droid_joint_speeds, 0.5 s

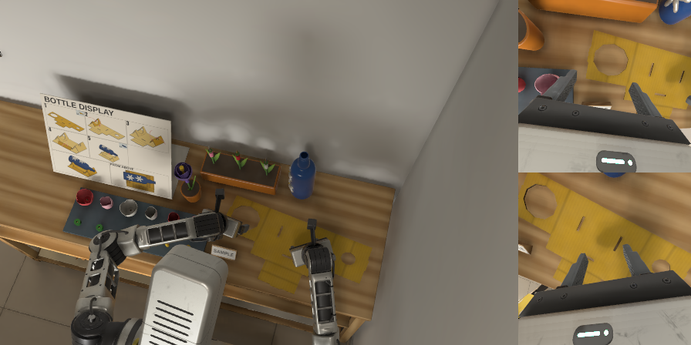R joints 15 19 -11 114 31 -98 -9, 459 -190 81, 38 23 -90, 53 -85 1, 64. L joints 53 23 -65 104 -140 91 58, 474 45 95, 38 -10 -92, -15 -99 5, 95. Torso joints 434. Camera 15 -240 1673, 37 14 -92, 26 -97 -4

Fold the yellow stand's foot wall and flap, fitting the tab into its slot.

[-0.23, -0.03, -0.03, -0.12, -0.11, 0.29, -0.09, 0.42, -0.09, -0.04, -0.07, -0.20, -0.09, -0.19, -0.04, 0.14, -0.001]
